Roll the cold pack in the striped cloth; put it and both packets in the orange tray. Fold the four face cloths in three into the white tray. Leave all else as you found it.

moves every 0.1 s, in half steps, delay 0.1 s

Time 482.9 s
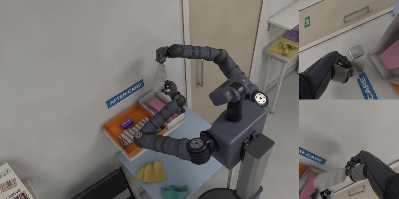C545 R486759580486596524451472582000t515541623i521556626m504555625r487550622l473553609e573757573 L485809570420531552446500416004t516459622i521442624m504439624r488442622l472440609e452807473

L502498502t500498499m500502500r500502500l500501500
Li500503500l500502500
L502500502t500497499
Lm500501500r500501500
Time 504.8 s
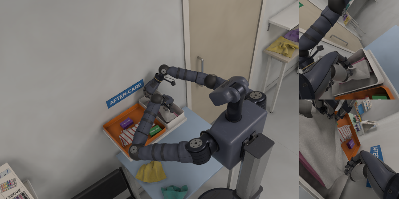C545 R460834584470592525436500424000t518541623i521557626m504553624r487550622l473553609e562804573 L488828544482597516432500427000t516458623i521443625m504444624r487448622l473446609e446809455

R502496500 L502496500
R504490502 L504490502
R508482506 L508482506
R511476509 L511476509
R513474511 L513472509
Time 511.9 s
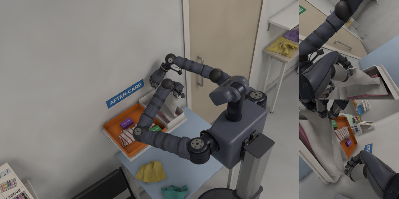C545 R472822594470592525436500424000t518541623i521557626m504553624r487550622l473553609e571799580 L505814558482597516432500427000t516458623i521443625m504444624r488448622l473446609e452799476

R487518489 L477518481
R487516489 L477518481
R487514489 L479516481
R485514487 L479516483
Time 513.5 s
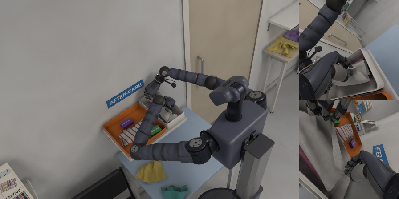C545 R461839584470592525436500424000t518541623i521557626m504553624r487550622l473553609e563807573 L491834547482597516432500427000t516458623i521443625m504444624r488448622l473446609e447811456

R504512502 L515524511
R508510506 L519522513
R511510509 L521518515
R511508509 L519514515
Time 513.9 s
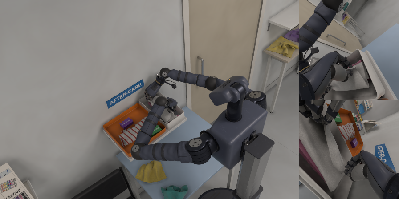C545 R462842585470592525436500424000t518541623i521557626m504553624r487550622l473553609e564809573 L494839549482597516432500427000t516458623i521443625m504444624r488448622l473446609e448814459

R510504507 L515510511
L508506504
R502500500 L504502502
hold
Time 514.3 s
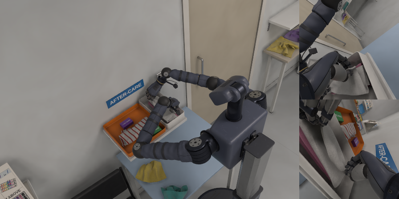C545 R464843587470592525436500424000t518541623i521557626m504553624r487550622l473553609e566810574 L497842552482597516432500427000t516458623i521443625m504444624r488448622l473446609e449815462

hold
R502496502
R502490502
R504482502e501486508
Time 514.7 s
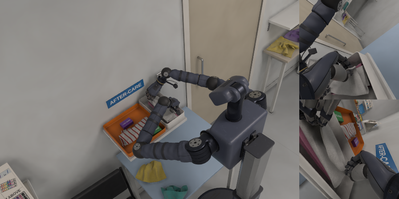C545 R464843587470592525436500423000t518541623i521557626m504553624r487550622l473553609e566810574 L497842552482597516432500427000t516458623i521443625m504444624r488448622l473446609e450815462

R504478502
R506476504
R508474506
R510476507
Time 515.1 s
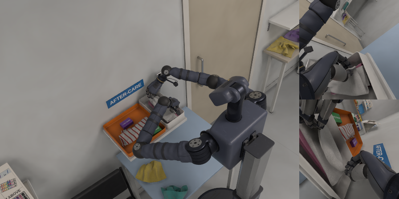C545 R465839587470592525436500424000t518541623i521557626m504553624r487550622l473553609e567807576 L497842552482597516432500427000t516458623i521443625m504444624r488448622l473446609e450815462

R510482507
R508488504
R504492502
hold
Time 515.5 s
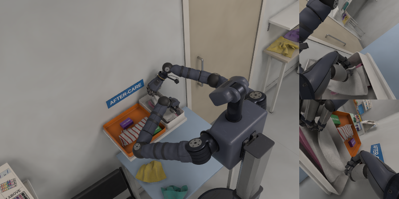C545 R467835589470592525436500424000t518541623i521557626m504553624r487550622l473553609e568806577 L498842552482597516432500427000t516458623i521443625m504444624r488448622l473446609e450815462

hold
hold
Rt499507498r500501500l499500500
Rt498502500i500497499m500502501r500504500l499503500
R502500500t498494501i500503499m500507501r500508500l499508500
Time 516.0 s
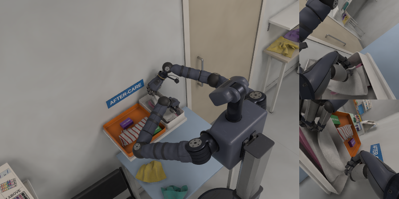C545 R467834589470592525436500424000t518541623i521557626m504553624r487551622l473553609e568805577 L498842552482597516432500427000t516458623i521443625m504444624r488448622l473446609e450815462

Rt498492501i500504499m500507501r500508499l500510500
R502498502t498489501i500508500m500508501r500510500
R502496502t499493500i500506500l500507500
R502494502t500493500i500506500m500506500r500508500l500507500
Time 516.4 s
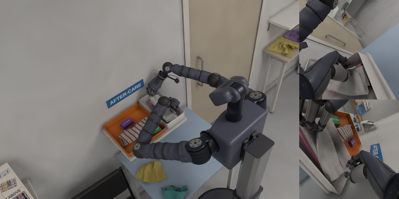C545 R467834589470592525436500423017t515531625i521563625m504562626r487562621l472563609e568805577 L497842552482597516432500427000t516458623i521443625m504444624r488448622l473446609e450815462

R504492500t500496500
R504488500t500495500i500505500m500505499r500505500l500506500
R502484502m500504500l500504500
R500480502t500497500i500503500m500503500r500503500l500503500
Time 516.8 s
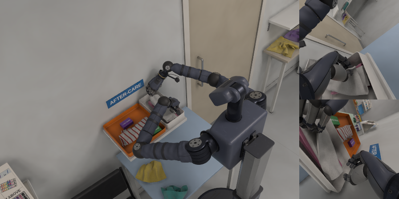C545 R467832589470592525436500424028t515525624i521569625m504568625r487569621l472571610e568805577 L498842552482597516432500427000t516458623i521443625m504444624r488448622l473446609e450815462

R500478500
R500478498
R500478500
R500482500
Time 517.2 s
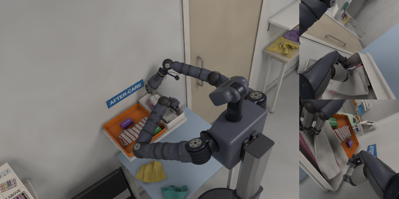C545 R467827589470592525436500423032t515523624i521571625m504570625r487571621l472573610e568802577 L497842552482597516432500427000t516458623i521443625m504444624r488448622l473446609e450815462

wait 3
Lt500495498r500499500l500499500
Lt499500500i500502499m500499500r500496500l500496500
R502498500 L502500500t499506501i500498500m500497501r500493500l499492500
L504500502t499509501i500495500m500494501r500492500l499492500
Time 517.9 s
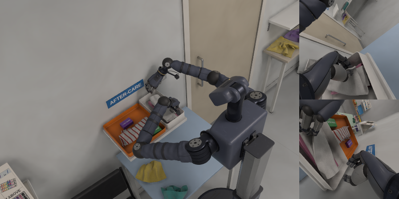C545 R467826590470592525436500424032t515523624i521571625m504570625r487571621l472573610e567801577 L497842552482597516432500427000t516459623i521443625m504444624r488447622l473445609e450815462

L504498502t499511502i500493501m500494501r500492500l500493500
R500500500 L504494502t500506501i500496500l501495500
L504494502t500506500i500496500m500495500r500495500l500494500
L504494502t500503500m500497500l500496500
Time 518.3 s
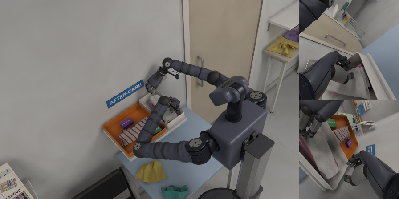C545 R468826590470592525436500424032t515523624i521571625m504570625r487571621l472573610e568801577 L498841552482597516432500427017t515469625i521437625m504437625r488437622l473436609e450815463

L502492502t500505500i500495500m500495500r500495500l500495500
L504488502
L504484502t500504500i500496500m500496500r500496500l500496500
L502482502t500503500i500497500r500497500
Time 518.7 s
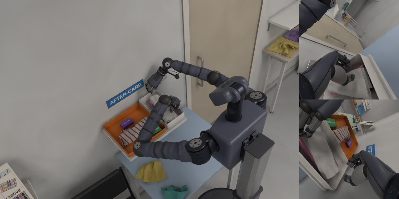C545 R467826590470592525436500424032t515523624i521571625m504570625r487571621l472573610e568801577 L499840553482597516432500427027t515474624i521432625m504432625r488432622l473430609e450815464

L502478502
L502474500
L500468498e496478504
L498464498
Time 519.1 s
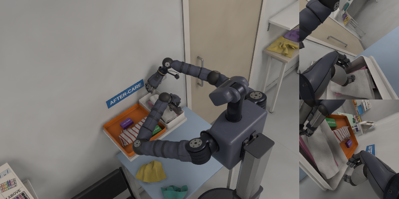C545 R467826590470592525436500424032t515523624i521571625m504570625r487571621l472573610e568801577 L499835553482597516432500427032t515477624i521429625m504430625r487429622l473427609e450812466

L494462496
L492460494
L489460491
L489464491
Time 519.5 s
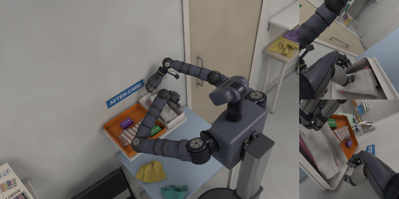C545 R467826590470592525436500423032t515523624i521571625m504570625r487571621l472573610e568801577 L498827552482597516432500427032t515477624i521429625m504430625r487429622l473427609e449807466

L492478494
hold
hold
hold
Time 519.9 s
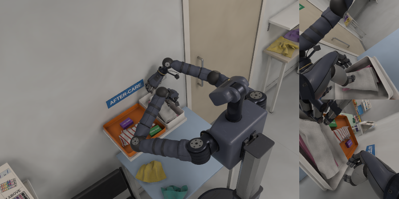C545 R467826590470592525436500424032t515523624i521571625m504570625r487571621l472573610e568801577 L497822551482597516432500427032t515477624i521429625m504430625r487429622l473427609e448805465

R504496502 L516500495500498498500
R508492504 L535500486498496498500t500501500m500499500l500499500
R514484505 L560500474496494496500
R520480507502500502500 L580498465494492494500i500499500m500499500r500499500l500499500
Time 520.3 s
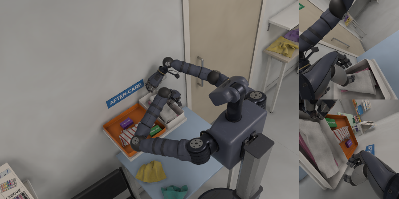C545 R468825590470592525436500423032t515523624i521571625m504570625r487571621l472573610e568801578 L501822549483597515433500425033t515477624i521429625m504429625r487429622l473427609e448805466

R525478510504500502500 L589498462494490494500
R527478510504500504500 L584500463494488494500
R527476510504500504500 L570500466494486494500
R528478508504500504500t500499500m500501500l500501500 L558504468494486494500t500501500m500499500r500499500l500499500
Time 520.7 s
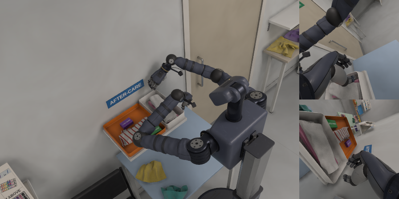C545 R474820592467590528436500424032t515523624i521571625m504570625r487571621l472573610e573800581 L520822541487599510440500420034t515478624i521428625m504428626r487428622l473426609e451804473

R528480506504500506500 L548524467494486494500
R532482506506498506500e541502517 L542546469495486492500
R536480504508498506500e545500517 L538572470495486492500e508542499
R538480504507498508500i500501500r500501500e545502517 L534592474495484492500i500499500
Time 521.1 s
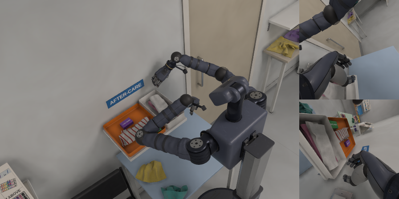C545 R480815594463588531436501423033t515523624i521571625m504571625r487571621l472574609e580801584 L531829534492600505449500414035t515478624i521428625m504428626r487427622l473425609e454807477

R538482500507498508500 L527602478496482494500
R536484498507498508500 L523604479498482494500
R530486496507498510500 L515596485498480496500
R528488494505498508500 L505588486498478496500
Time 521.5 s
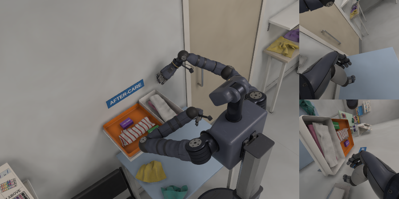C545 R488811595457583536437501422034t515523624i521572625m504571625r487572621l472574609e591802587 L537851530496600502461500408036t515478624i521427625m504428626r487427622l473425609e457821474

R527488492505500508500 L495582484498474498500
R527490490507500508500t500499500m500501500l500501500 L485582479500472498500
R527492488507498508500 L476580472500468498500
R525492488505496508500 L468580468500466498500e502540432
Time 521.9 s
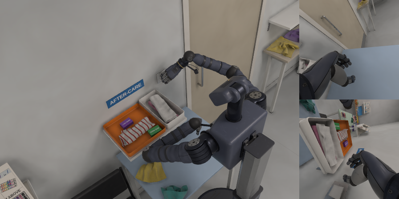C545 R494809593451578540437500422035t515522624i521572625m504572625r487572621l472574610e599804589 L535869526498600500480500402036t515478624i521427625m504428626r487427622l473425609e460834466

R525492486505498508500 L464576464500464498500e503532428
R523492485506498506500 L460574461500464498500t500501500m500499500l500499500
R523494487506498506500 L456570461500464500500
R523494487505498508500 L454564461500462500500
